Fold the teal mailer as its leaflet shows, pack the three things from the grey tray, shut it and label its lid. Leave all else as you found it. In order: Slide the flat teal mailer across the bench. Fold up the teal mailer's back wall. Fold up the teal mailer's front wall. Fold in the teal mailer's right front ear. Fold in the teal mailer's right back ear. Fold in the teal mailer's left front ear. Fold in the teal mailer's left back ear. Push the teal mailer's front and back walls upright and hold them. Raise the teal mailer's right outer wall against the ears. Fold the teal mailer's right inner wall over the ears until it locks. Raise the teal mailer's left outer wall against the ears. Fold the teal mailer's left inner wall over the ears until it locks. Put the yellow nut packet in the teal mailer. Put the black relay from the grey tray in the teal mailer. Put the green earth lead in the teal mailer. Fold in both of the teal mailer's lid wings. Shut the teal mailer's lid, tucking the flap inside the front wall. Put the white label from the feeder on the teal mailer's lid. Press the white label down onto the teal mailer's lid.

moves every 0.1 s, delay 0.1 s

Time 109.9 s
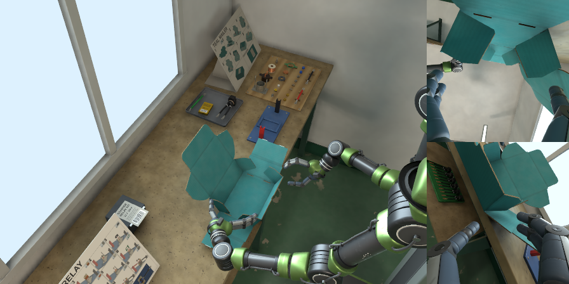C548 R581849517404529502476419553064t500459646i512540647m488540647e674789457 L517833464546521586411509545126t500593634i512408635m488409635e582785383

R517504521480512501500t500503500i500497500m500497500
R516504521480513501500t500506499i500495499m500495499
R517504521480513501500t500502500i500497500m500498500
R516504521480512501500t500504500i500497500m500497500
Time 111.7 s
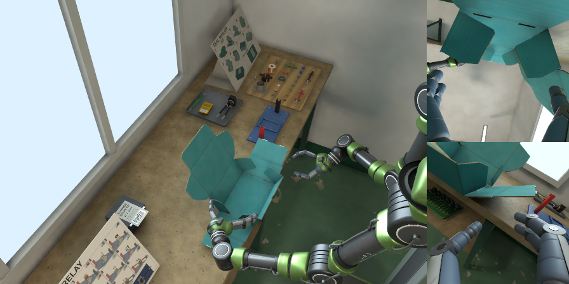C548 R591852532406531515498451587056t500463645i512536647m488536647e668790464 L517833464546521586411509545126t500593634i512408635m488409635e582785383

L506504518
L508506525t500503498i500497498
L508507525t500497502i500503502m500504502
L506508516t500495503m500504502
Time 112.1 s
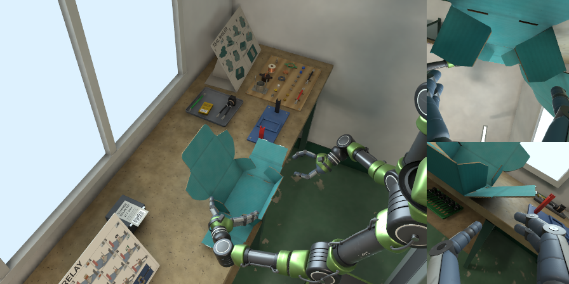C548 R591852532406531515498451587056t500463645i512536647m488536647e668790464 L518834469546521586411509545126t500596632i512406633m488405633e581784384

L503507506t500497502m500503501
L501505499t500495504i500504503m500505504
L500501496i500506504
L501499496t500495503i500506504m500504503
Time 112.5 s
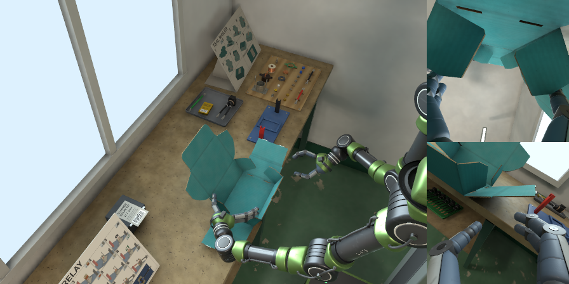C548 R591852532406531515498451587056t500463645i512536647m488536647e668790464 L520837473546521586411509545126t500591635i512409636m488409636e580783386

L501499496t500494504i500506504m500506504
L501499497i500505504
L501498496t500493505i500505503m500508506
L501498496500500501500t500496503i500505503m500504503
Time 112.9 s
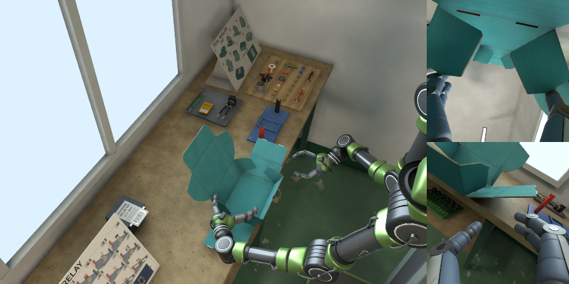C548 R591852532406531515498451587056t500463645i512536647m488536647e668790464 L520837472546521586411509545126t500585639i512416641m488416640e580784386

R499499500 Lt500492504i500506503m500505503
R490499505 L501499497t500494503i500505503m500507504
R479498511 Lt500491503i500508503
R471497515 Lt500492502i500510503m500506502
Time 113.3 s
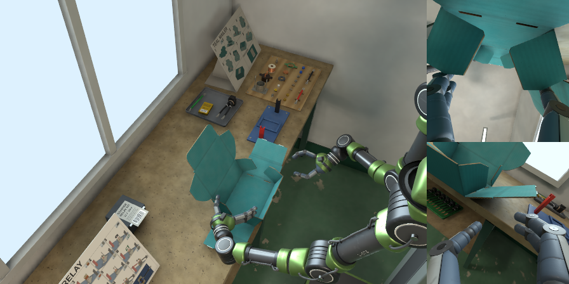C548 R590852532406531515498451587056t500463645i512536647m488536647e668790465 L520836471546521586411508545126t500578643i512421644m488422644e581784385

R468496517 L501500499500500499500i500508502m500507501
R468497517 L502500499t500493501i500508501
R468496517 Li500506501m500508500
R469496517 Lt500495500i500506500m500504499
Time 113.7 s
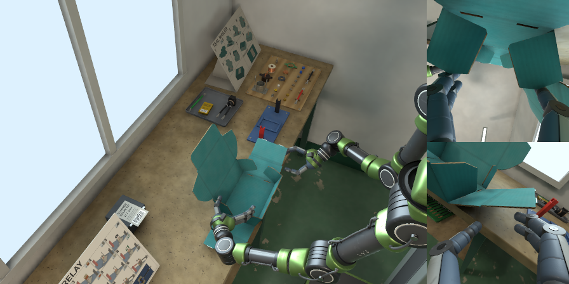C548 R580851538406531515498451587056t500463645i512536647m488536647e664790473 L520836470546521586411509545123t500570645i512430646m488430647e581784385

R470496515 L502500499t500495500i500505500m500507500
R479498511 L502500499t500495500i500505500
Lt500495500i500506500m500505500
R498499501 Lt500496501i500504501
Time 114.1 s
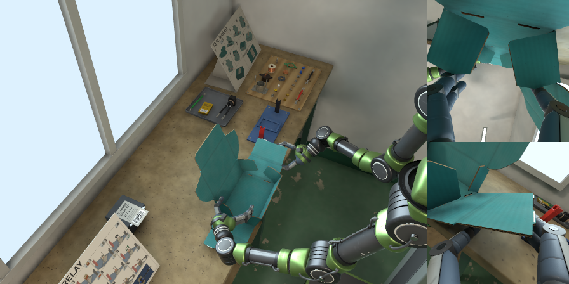C548 R569850543406531515498451587056t500463645i512536647m488536647e659789481 L520836470546521586411509545110t500564646i512437646m488438647e582784385

L502499499t500486502i500512502m500511502
Lt500476501i500518502m500517502
Lt500480500m500515501
Lt500491500i500507500m500507500
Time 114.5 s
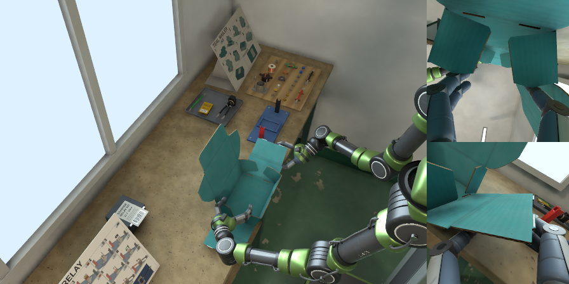C548 R569850544406531515498451587056t500463645i512536647m488536647e659789482 L520836470546521586411509545086t500550647i512448648m488448648e582784385

Lt500504499i500498499m500498499
Lt500508500i500495499m500494499
R499497498502500500500t500498500i500502499m500502499 L501500499500500499500
R493490494507499499500 L503501499t500505500i500496500
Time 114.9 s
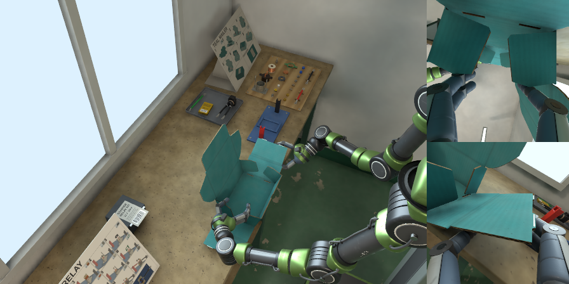C548 R569850544406531515498451587056t500463645i512536647m488536647e659789482 L520836470546521586411509545076t500545646i512453648m488453648e582784385

R487485490513498499500t500496500i500504500m500504500 L505501499499501498500t500505499i500497499m500497499
R484482488517497499500 L506502499499501498500t500505499i500497499
R486483487518495500500t500496500i500504500m500504500 L506502500499501498500t500505499
R490485489517491503500t500497500 L504502500
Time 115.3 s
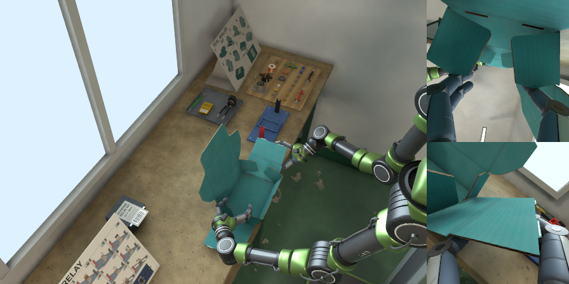C548 R565846541406530517496440580062t500460645i512539647m488539647e661790478 L521836470547521586412510546085t500551646i512449647m488449647e582784385

R494488490515487504500t500496500i500504500m500504500 Lt500503499i500499500
R496490492514484505500 Li500499500
R496490492513483505500t500496500i500503500m500503500
R495491491513483505500 Lt500502500
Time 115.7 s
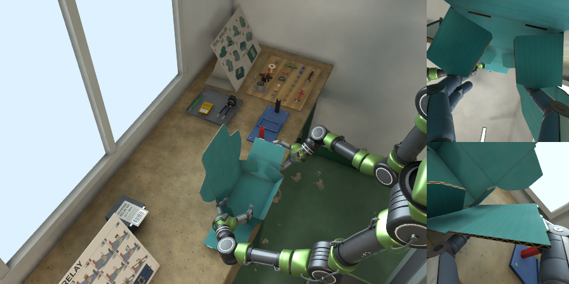C548 R562842538403524510488426566070t500456645i512543647m488543647e661790476 L522836470547521586412511546089t500553645i512448647m488448647e583785385

R495492490513483505500t500497500i500503500m500503500
R494493491513483505500
R494494492514483505500t500499500
R494495494514483504500
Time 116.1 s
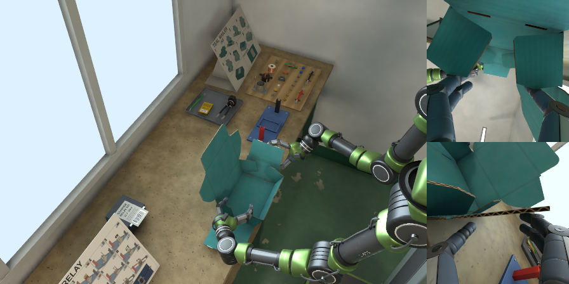C548 R560839534402518493481416550076t500453645i512546647m488546647e659789479 L522836470547521586412511546090t500554645i512447646m488448647e583785385

R494495494515483503500i500501500
R494496495515484503500
R494497495513486503500
R496498497509491502500 Lt500500501i500501500
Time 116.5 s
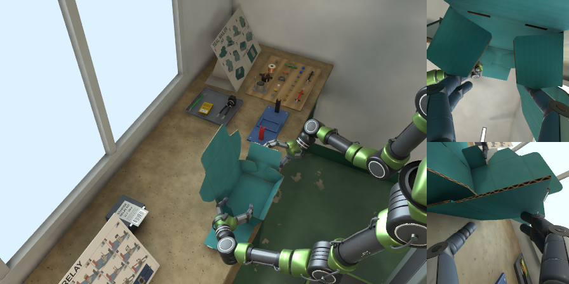C548 R558837532404516476477408530077t500453645i512547647m488546647e656789483 L522836470547521586412511546090t500554645i512447646m488448647e583785385

hold
hold
hold
R498498498505496501500 L504502498500499498500
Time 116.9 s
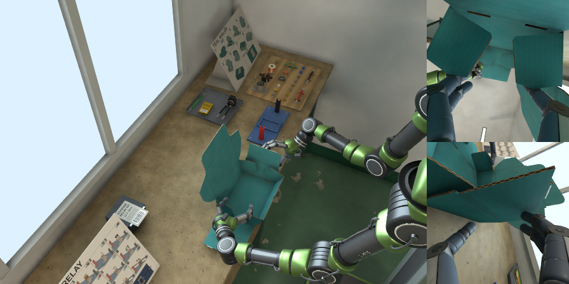C548 R557837531406517469476405521077t500453645i512547647m488546647e654788485 L522836470547521586412511546089t500554646i512447646m488448647e583785385

R495498497509491502500 L506502497t500501499
R493497496513487502500i500499500 L507501496499498498500
R493498495514486502500 L507501496t500498499i500504500m500503500
R492498493514485502500 Lt500495500i500505500m500504500
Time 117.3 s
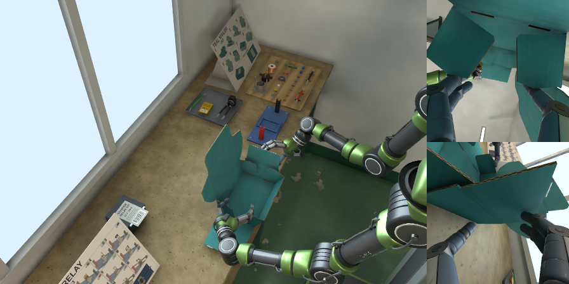C548 R555837530409518463477403511077t500453645i512547647m488546647e653788486 L523836470546520586411512545089t500554646i512448646m488448647e585785384

R491498492514486502500 L502502498500500498500t500485500i500512500m500512500
R493498494510490502500 Lt500476498i500519499m500519499
L499502499t500474496i500521498m500521498
Ri500499500 L500502499500501499500t500480496i500517498m500516498
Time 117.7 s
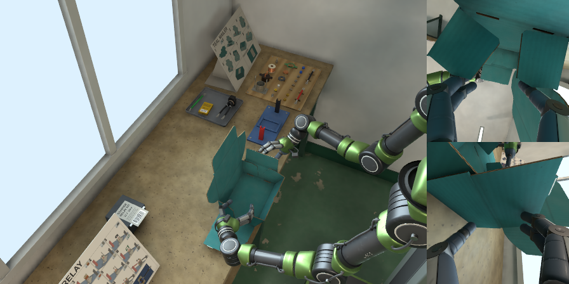C548 R553836528415523452479403492077t500453645i512547647m488546647e650787489 L524837469546520586412514544065t500540645i512458646m488459646e586786383

R501499499 L500502499t500493499i500507500m500506500
L500501500t500503502i500499501m500499501
L499502499500500500500t500509503i500496502m500495501
Lt500513503i500493501m500493501
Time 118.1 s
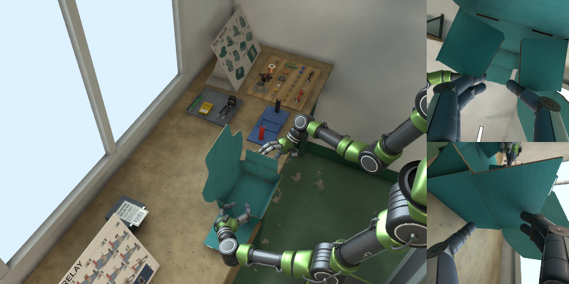C548 R553836528416523451479403490077t500453645i512546647m488546647e650787489 L523837469548520586412516545035t500523642i512472645m488472646e585785384

L499503499499500499500t500509502i500497501m500497501
L499505500t500509502
L498505500t500503501i500504500m500504500
L498506500t500496500m500505499
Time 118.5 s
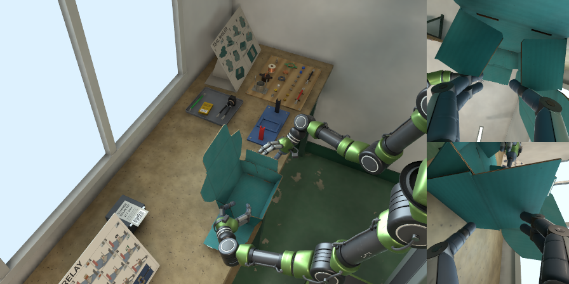C548 R553836527416523451479403490076t500453645i512546647m488546647e650787489 L523837469547520586412516545044t500528644i512467646m488467647e584785384

L498506500t500490498i500510498m500509498
Lt500490497i500511498m500511498
Lt500499500i500508499m500507499
L501503500500501499500t500506501i500502500m500501500
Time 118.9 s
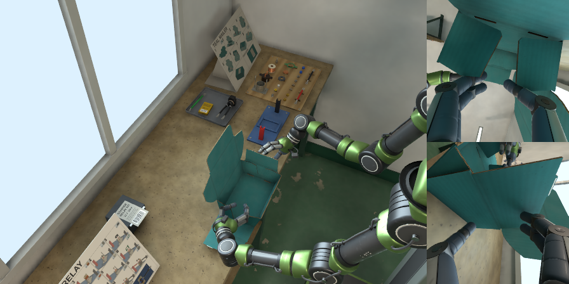C548 R553836528416523451479403490076t500453645i512546647m488546647e650787489 L522838469547521586412516545024t500516642i512475645m488476645e583785384

Lt500510503i500498501m500497501
Lt500510503i500496501m500496501
Lt500509503i500496501m500496501
Lt500508502
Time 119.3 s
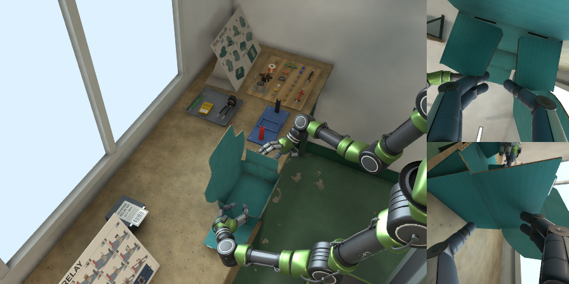C548 R553836528416523451479403490076t500453645i512546647m488546647e650787489 L522838468548521585412516545026t500519643i512477645m488476646e583785384

L500504500500500498500m500499501
L500505500499500498500t500504502m500499501
Ri500501500 L500506500t500496499i500505499m500505499
L500506501499500498500t500488496i500512497m500512496
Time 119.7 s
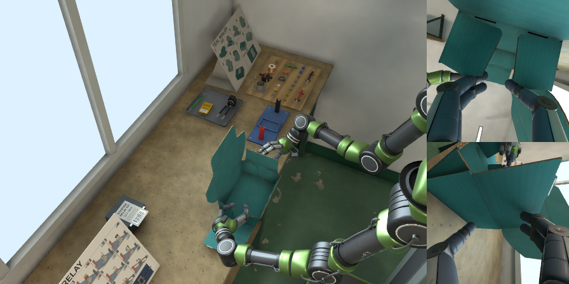C548 R553836528416523451479403490076t500453645i512546647m488546647e650787489 L522838468548520586412516545029t500520644i512475646m488474647e582785384

L500506501499500497500t500483493i500517495m500518494
L501505501t500486495i500515496m500515496
L501504500500501498500t500491497i500510498m500511498
L501504499500501498500t500494499i500507499m500507499
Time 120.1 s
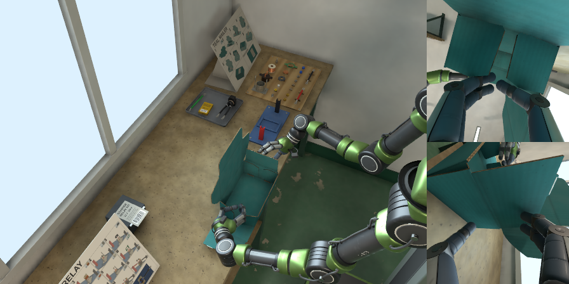C548 R552836528416523451479403490077t500453645i512546647m488546647e650787489 L521839469548521585413519545000t500504638i512490642m488489642e581784385

L501504499t500495499i500506499m500506499
L501504499499500499500t500494499i500507499m500506499
L501505499i500507498m500507498
L501505500499500499500t500494498i500508498m500508498
